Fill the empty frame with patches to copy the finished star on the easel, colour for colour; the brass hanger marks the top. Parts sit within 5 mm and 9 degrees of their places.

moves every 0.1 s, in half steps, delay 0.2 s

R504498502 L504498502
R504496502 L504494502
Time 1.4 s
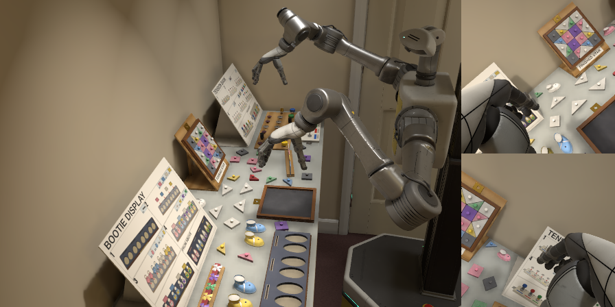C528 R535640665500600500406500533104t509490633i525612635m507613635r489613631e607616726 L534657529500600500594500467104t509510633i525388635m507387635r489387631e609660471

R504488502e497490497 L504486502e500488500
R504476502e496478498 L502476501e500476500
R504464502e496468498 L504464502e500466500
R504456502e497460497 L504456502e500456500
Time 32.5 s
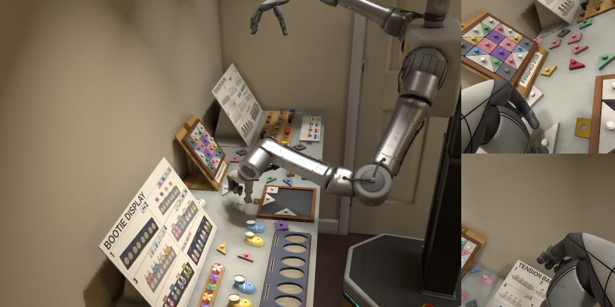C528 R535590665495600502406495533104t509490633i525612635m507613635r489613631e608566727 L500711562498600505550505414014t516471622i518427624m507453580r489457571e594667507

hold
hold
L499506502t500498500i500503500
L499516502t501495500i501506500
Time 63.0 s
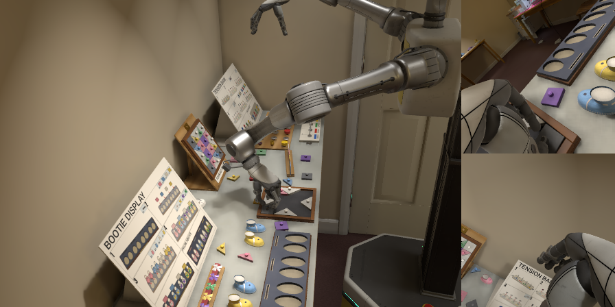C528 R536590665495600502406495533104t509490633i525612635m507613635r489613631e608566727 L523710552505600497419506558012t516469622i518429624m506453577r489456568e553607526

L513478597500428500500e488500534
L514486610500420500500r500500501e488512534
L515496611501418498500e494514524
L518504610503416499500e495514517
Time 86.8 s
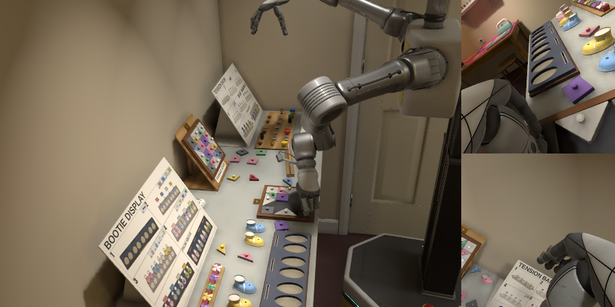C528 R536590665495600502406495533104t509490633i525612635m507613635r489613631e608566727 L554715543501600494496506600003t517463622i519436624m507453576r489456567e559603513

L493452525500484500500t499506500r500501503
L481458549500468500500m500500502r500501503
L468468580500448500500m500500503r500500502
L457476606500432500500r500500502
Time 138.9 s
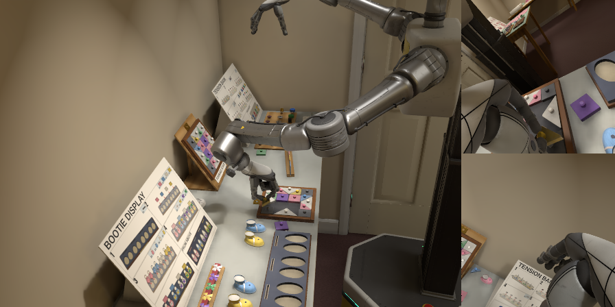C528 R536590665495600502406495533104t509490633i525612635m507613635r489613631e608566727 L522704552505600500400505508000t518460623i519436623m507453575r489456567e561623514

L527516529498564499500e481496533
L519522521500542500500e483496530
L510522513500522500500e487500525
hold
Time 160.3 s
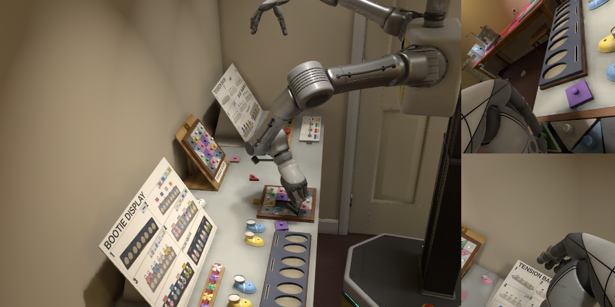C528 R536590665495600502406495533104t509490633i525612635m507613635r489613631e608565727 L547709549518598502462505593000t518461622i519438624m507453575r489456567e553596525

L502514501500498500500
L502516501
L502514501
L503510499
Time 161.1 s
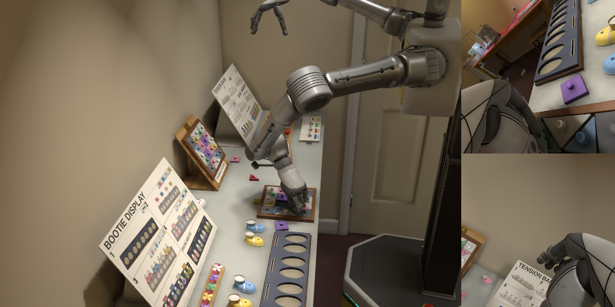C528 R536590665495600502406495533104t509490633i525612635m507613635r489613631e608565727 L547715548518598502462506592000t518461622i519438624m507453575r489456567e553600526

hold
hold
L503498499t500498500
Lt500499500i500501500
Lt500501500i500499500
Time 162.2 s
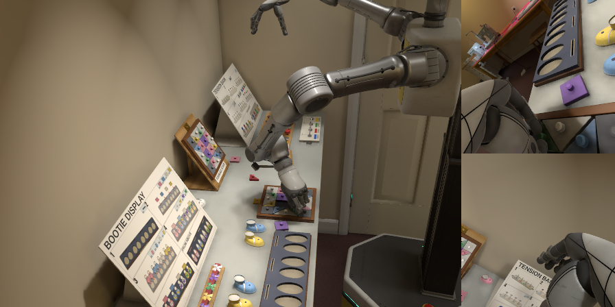C528 R536590665495600502406495533104t509490633i525612635m507613635r489613631e608565727 L547714547518598502462505592002t517464622i519436624m507453575r489456567e553599525

L471470457493464510500m500500502r500501503
L453490436489448515500m500500503r500501503
L445508426486440518500
L456524444488454512500r500500501
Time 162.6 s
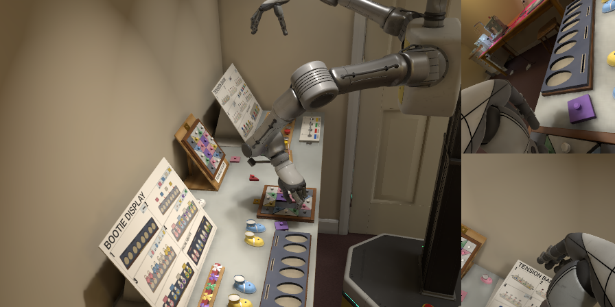C528 R536590665495600502406495533104t509490633i525612635m507613635r489613631e608565727 L542707541512599501445506583014t516471622i518428624m507453577r489457570e556595518

L478532471492474508500m500499501
L495520491
L503504499
hold
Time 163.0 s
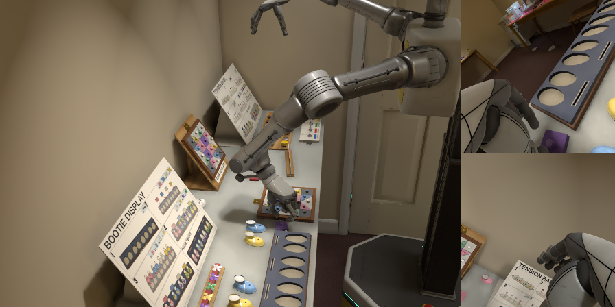C528 R535590665495600502406495533104t509490633i525612635m507613635r489613631e608566727 L533713530505600497423506563014t516471622i518427624m507453580r489457571e557601517

hold
L501506503t500498500i500502500
L500516504t501495500i501505500
L500518504e493512517
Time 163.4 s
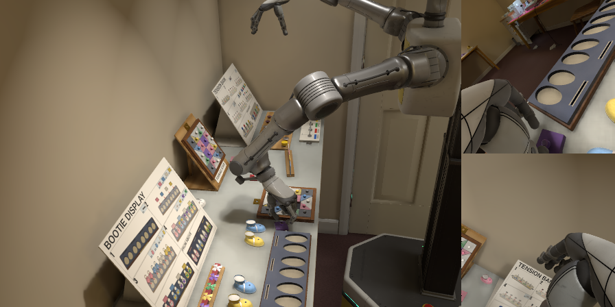C528 R536590665495600502406495533104t509490633i525612635m507613635r489613631e608565727 L533713530505600496423506564014t516471622i518427624m507453580r489457571e557601517

L502512501t501495500i501505500
L504504502t501495500i500505500
L504500502t501496500i500505500
Lt501496500i500505500
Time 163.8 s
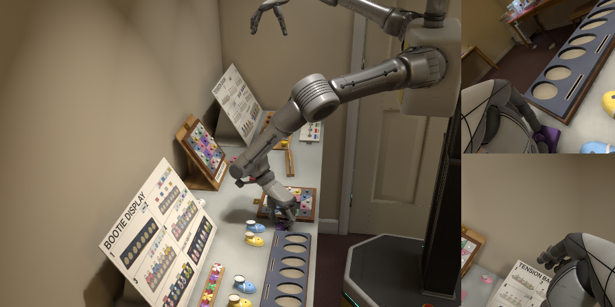C528 R536590665495600502406495533104t509490633i525612635m507613635r489613631e608566727 L533717531505600496423506564006t517465622i519433624m507453580r489457571e556603519

Lt500499500i500505500
Lt500501500i501505500
Lt500498499i500501499
Lt500495498i500503498m500500497r500499497
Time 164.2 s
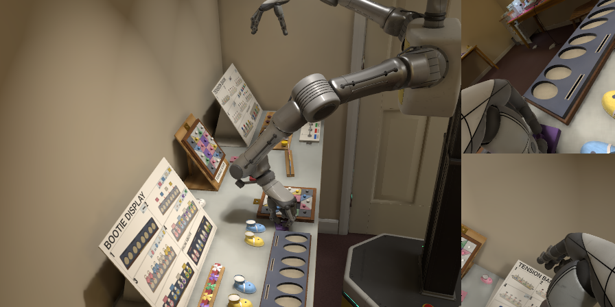C528 R536590665495600502406495533104t509490633i525612635m507613635r489613631e608566727 L533717531505600496423506564001t518463622i519438624m507453580r489457571e556603519

Lr500500497
L502494501t500496499i500502499m500500497r500500497
L504474502t500497500m500500497r500500497
L505452504i500501500m500500497
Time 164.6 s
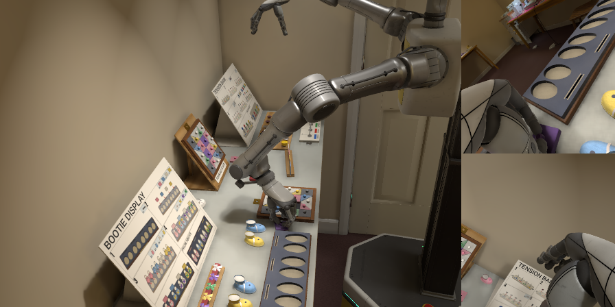C528 R536590665495600502406495533104t509490633i525612635m507613635r489613631e608566727 L533717531505600496423506564000t518462621i519439623m507453577r489456568e556603519

L515444522500506500500t500498500m500500497r500499498
L524450541500512500500m500500499
L536466568500520500500
L547482588500526500500m500500501r500500501
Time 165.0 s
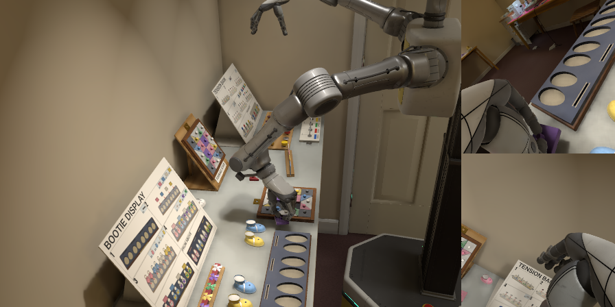C528 R536590665495600502406495533104t509490633i525612635m507613635r489613631e608566727 L535708534504600497425505566000t518462622i519438624m507452574r489456566e557595517

L548500590498528499500
L542514579499524497500e471514562
L529522554501516498500m500500501e478518551
L518524529500508500500
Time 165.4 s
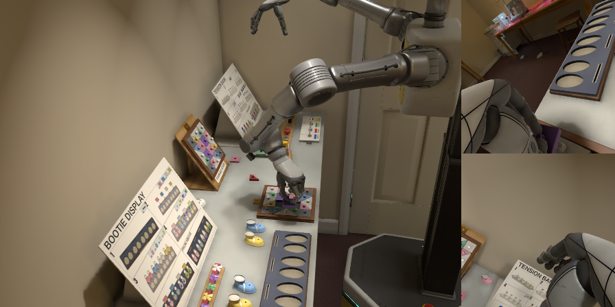C528 R536590666495600502406495533104t509490633i525612635m507613635r489613631e608565727 L543706551503600495439505579000t518462622i519438624m507453574r489455566e552595527

L509514510r500500501
Li500501499
hold
hold
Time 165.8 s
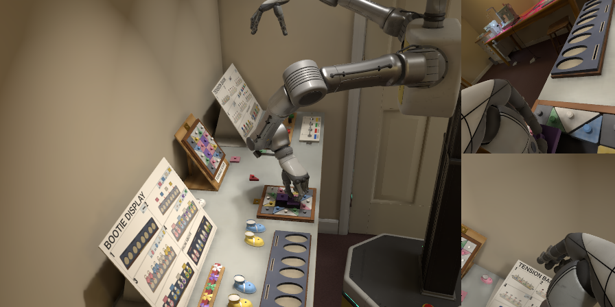C528 R536590665495600502406495533104t509490633i525612635m507613635r489613631e608566727 L546710557503600495443506582000t518462622i519438624m507453575r489455567e550597531

L500504500501504498500
L497512501500506500500
L499514502500504500500
L502512501
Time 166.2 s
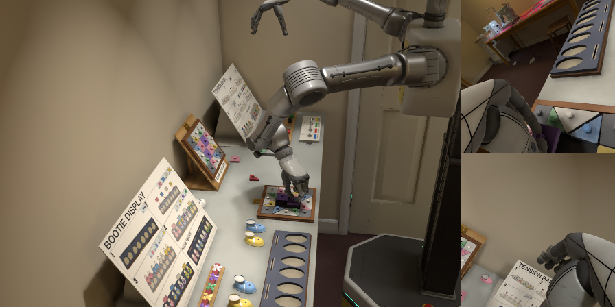C528 R536590665495600502406495533104t509490633i525612635m507613635r489613631e608566727 L546711556504600495445506583000t518462622i519437624m507453575r489455567e550598532

L504510500
L504510500
L504508502
L504504502
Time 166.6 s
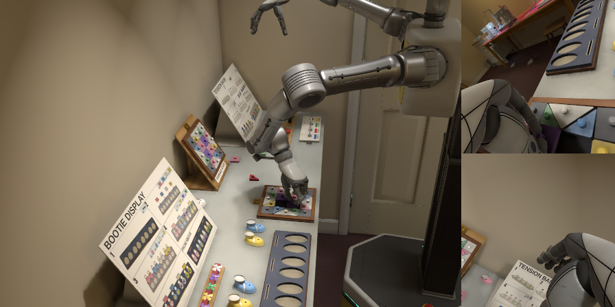C528 R536590665495600502406495533104t509490633i525612635m507613635r489613631e608566727 L546714556504600495446506584000t518462622i519437624m507453575r489455567e550600533

L502500501
hold
hold
hold
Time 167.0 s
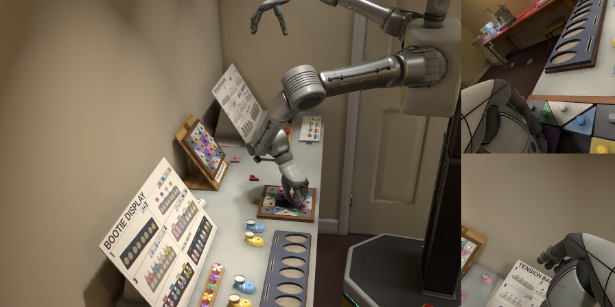C528 R536590665495600502406495533104t509490633i525612635m507613635r489613631e608566727 L546715556504600495446506584001t518462622i519437624m507453575r489455567e550601533

L502496501t500499500i500501500
Lt500501500i500499500
hold
Lt500501500i500499500
L504494502t500502500i500499500
L504476502t499503500i499497500
L500458504499498502500t499506500i499493500m500500502r500500501
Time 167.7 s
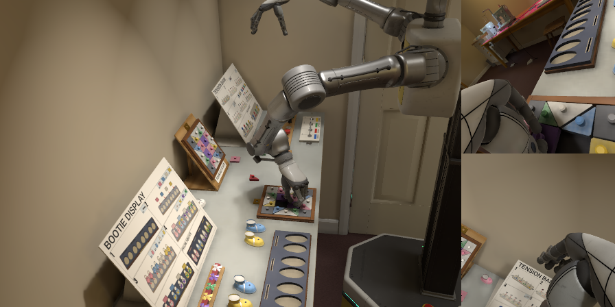C528 R536590665495600502406495533104t509490633i525612635m507613635r489613631e608566727 L546715556504600495446506584002t517463622i519436624m507453575r489455567e550600533

L492454518500484500500t499507500i499493500r500501503
L482460538500468500500t499505500m500501503r500501503
L469470561500448500500m499500503
L459478580500432500500i500499500r500500501
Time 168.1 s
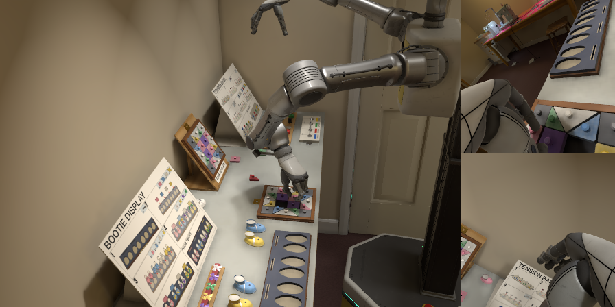C528 R536590665495600502406495533104t509490633i525612635m507613635r489613631e608566727 L545707559504600496439505579012t516469622i518429624m507453577r489456569e550596532

L453488589500424500500r500500501
L452494591502422501500m500500501
L453498589502422501500e489544541
L452500591502422501500
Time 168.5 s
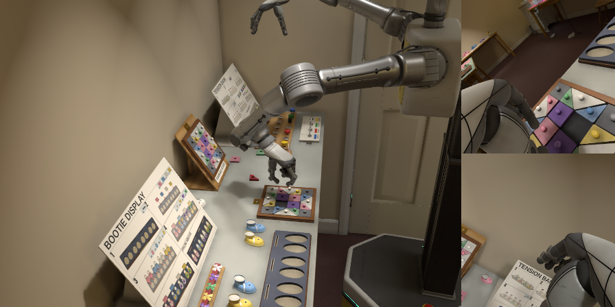C528 R535590665495600502406495533104t509490633i525612635m507613635r489613631e608566727 L535703576506600497409506540014t516471622i518427624m506453579r489456571e548603538

L452500592501420503500
L454500591501420503500
L453500589501422503500
L453500589503422503500
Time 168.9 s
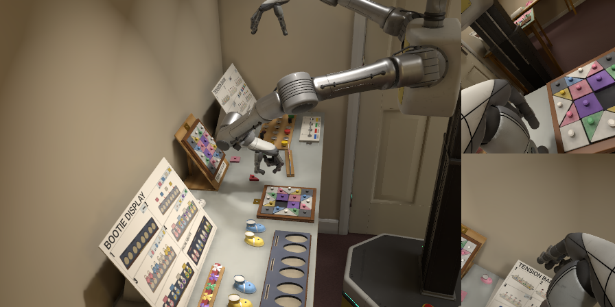C528 R536590665495600502406495533104t509490633i525612635m507613635r489613631e608565727 L524703595506600500402506483014t516471622i518427624m507453580r489456571e547611545

L452498591503420503500
L452498591501420503500
L452500591501420503500
L454500591503420503500
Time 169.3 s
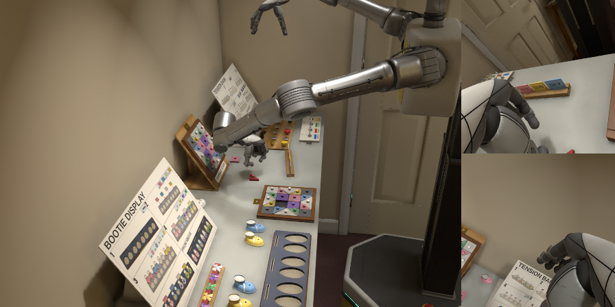C528 R536590665495600502406495533104t509490633i525612635m507613635r489613631e608565727 L514703615505600503427506432014t516471622i518427624m507453580r489456571e547616549

L455506590503420503500
L455512590502420505500
L458520582500428504500
L465526572501438503500
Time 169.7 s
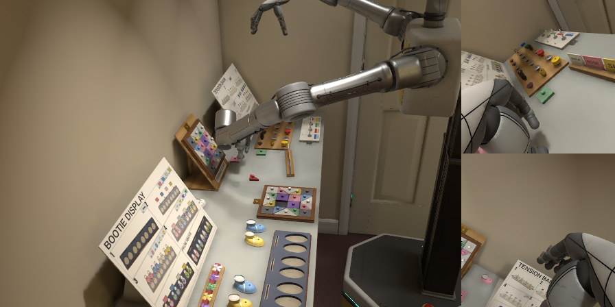C528 R536590665495600502406495533104t509490633i525612635m507613635r489613631e608565727 L503704634503600505477505403014t516471622i518427624m507453580r489456571e547619553

L477534549503458503500
L489536526502476505500
L499524508500490504500
hold
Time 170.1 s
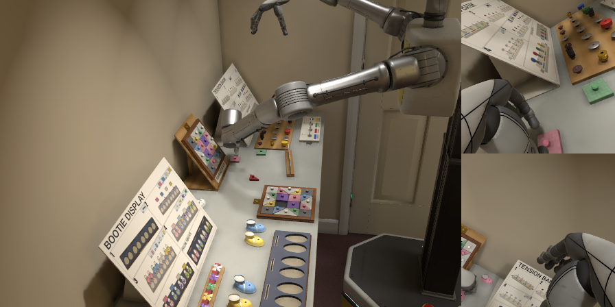C528 R536590666495600502406495533104t509490633i525612635m507613635r489613631e608565727 L496711647501600505516505401014t516471622i518427624m507453580r489456571e547623561

hold
hold
L503510499t500498500i500502500
L503520499t501495500i501505500
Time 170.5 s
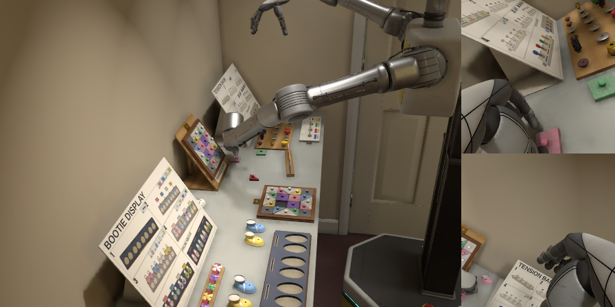C528 R536590665495600502406495533104t509490633i525612635m507613635r489613631e608565727 L495713647499600505518506402014t516471622i518427624m507453580r489456571e547623561

L503520499t501495500
L503512499t501495500i500505500
L503506499t501495500i500505500
Lt501496500i500505500
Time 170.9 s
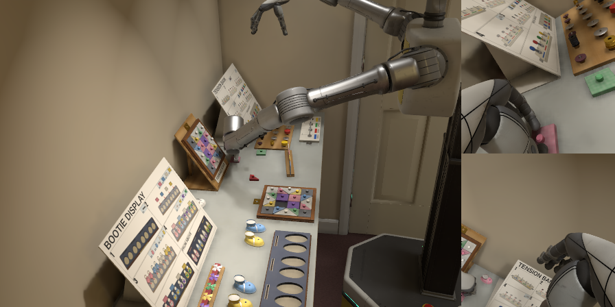C528 R536590666495600502406495533104t509490633i525612635m507613635r489613631e608565727 L495717647499600505518506402008t517466622i519432624m507453580r489456571e548627562

Lt501496500i501505500
Lt501496500i501505500
Lt500501500i500505500
Lt500499499i500501499
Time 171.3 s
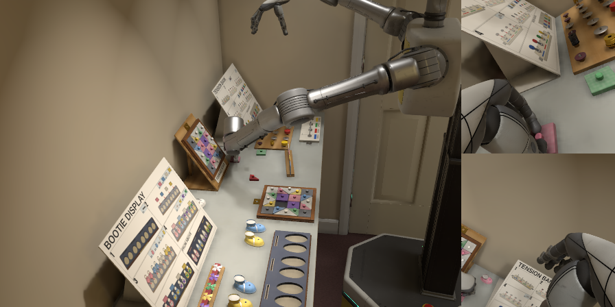C528 R536590666495600502406495533104t509490633i525612635m507613635r489613631e608565727 L495717648499600506518506402000t518462622i519437624m507453580r489456571e548627563

Lt500496498i500503498m500500497r500500497
Lt500494499
L505496498t500496499m500500496r500500497
L505476498t500497500i500502500m500500497r500500497
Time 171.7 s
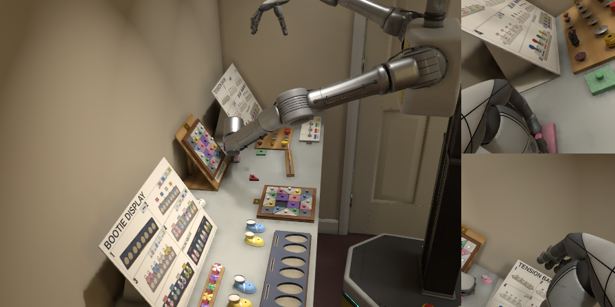C528 R536590666495600502406495533104t509490633i525612635m507613635r489613631e608566727 L495717647499600506518506402000t518461621i519438623m507453578r489456569e548627563

L504452495t500498500m500500497
L512442477i500502499r500499498
L524448454
L536460426t500498499
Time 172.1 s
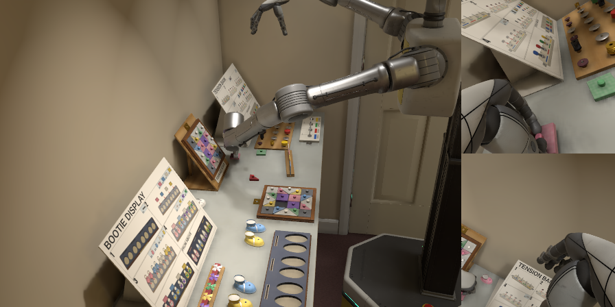C528 R536590666495600502406495533104t509490633i525612635m507613635r489613631e608565727 L496709645499600505518506402000t518461622i519437624m507453574r489456566e547619558

L544472402501502498500i500501499m500500501r500500501
L550484389501504498500
L553494388
L553500388499504497500t500499500
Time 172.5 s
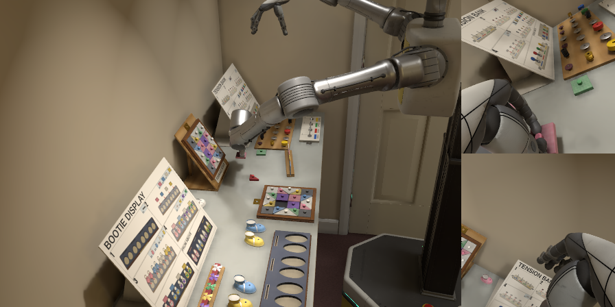C528 R536590665495600502406495533104t509490633i525612635m507613635r489613631e608565727 L505703626498600506517506402000t518461622i519437623m507453574r489456566e549610537

L553500388
L552500389m500500501r500500501
L552500389499504497500i500502500
L553500388
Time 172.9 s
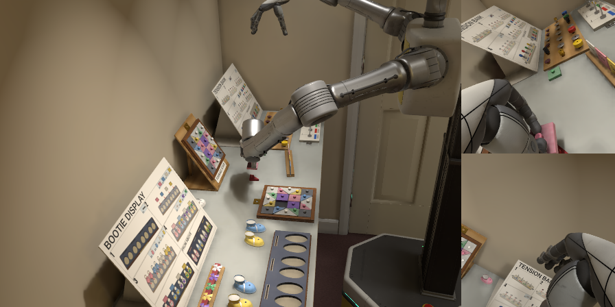C528 R536590665495600502406495533104t509490633i525612635m507613635r489613631e608566727 L515703603498600506516506401000t518461622i519437623m507453575r489456567e558607515

L553500388t500498499
L553504388501502498500
L552508389500504500500
L548514399
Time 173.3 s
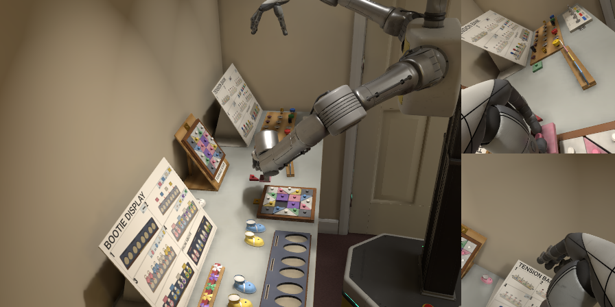C528 R536590665495600502406495533104t509490633i525612635m507613635r489613631e608566727 L526703578499600506514506401000t518461622i519437624m507453575r489456567e572605496

L542520412
L530524441499502497500
L517524470
L506516492
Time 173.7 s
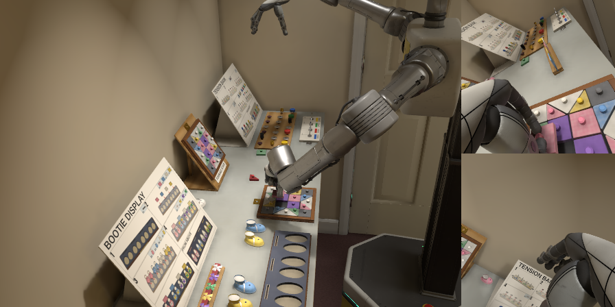C528 R536590665495600502406495533104t509490633i525612635m507613635r489613631e608566727 L534707560499600506512506401000t518461622i519437624m507453575r489456567e583605486

hold
L502498501
hold
L504498500
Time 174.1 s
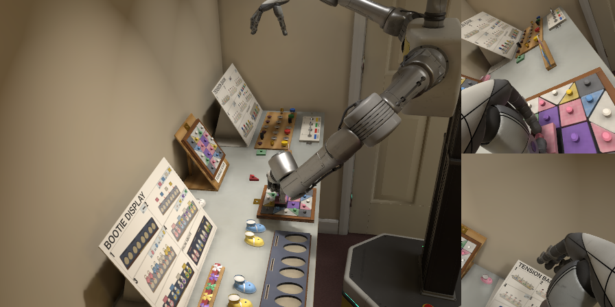C528 R535590665495600502406495533104t509490633i525612635m507613635r489613631e608566727 L535710559500600505512505401000t518461622i519437624m507453575r489456567e584606486

L504504500
L506512502500502500500
L506514502
L504512502
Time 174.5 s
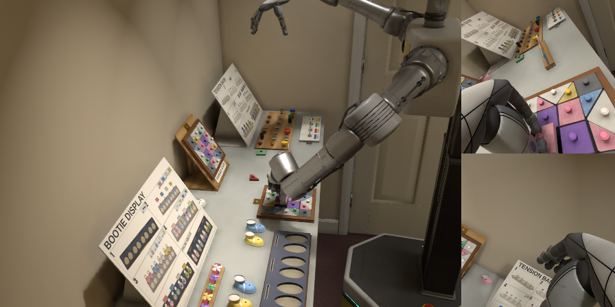C528 R536590665495600502406495533104t509490633i525612635m507613635r489613631e608566727 L535711559500600505511505401000t518461622i519437624m507453575r489456567e584607486

L502510501
L502508501
L502506501
L502506501
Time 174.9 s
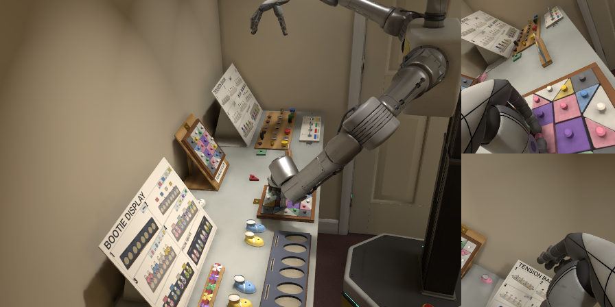C528 R536590665495600502406495533104t509490633i525612635m507613635r489613631e608566727 L535714559500600506511506401000t518461622i519437624m507453575r489456567e583609486

hold
hold
hold
L504496502t499499500
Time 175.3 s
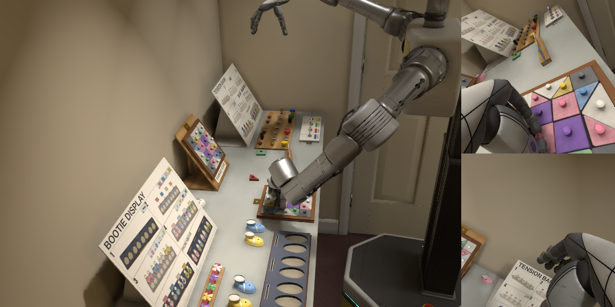C528 R536590665495600502406495533104t509490633i525612635m507613635r489613631e608566727 L535715559500600506511506401000t518461622i519437624m507453575r489456567e583610486

Lt500501500i500501500
Li500499500
Lt500501500
Lt500501500i500498500
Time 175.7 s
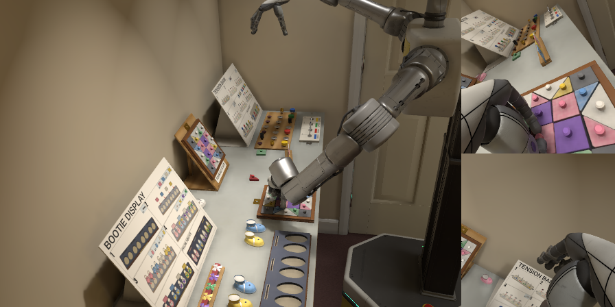C528 R536590665495600502406495533104t509490633i525612635m507613635r489613631e608566727 L535715559500600505511505401001t518462622i519436624m507453575r489456567e583610486

L502494501t500502500
L502476501t499505500i499495500m500500501r500500501
L500456500t499508500i499492500m500500502r500501502
L485438496t498510500i498490499m500500502r500501503
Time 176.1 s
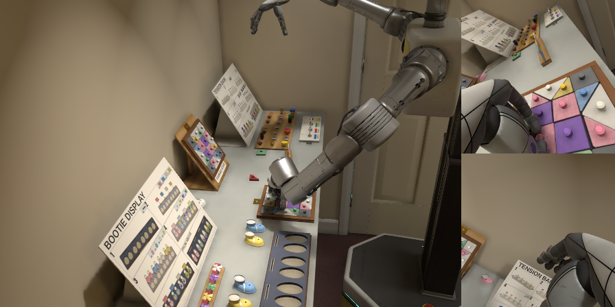C528 R536590665495600502406495533104t509490633i525612635m507613635r489613631e608566727 L535713559500600505511505401005t517464622i518434624m507453576r489456567e583608486

L467426490t498511500i499490499m500500502
L444418484t498511500i499490500m500500503r500500502
L425412481500500500500t498510502i499491503e482464516
L418416478e475468522
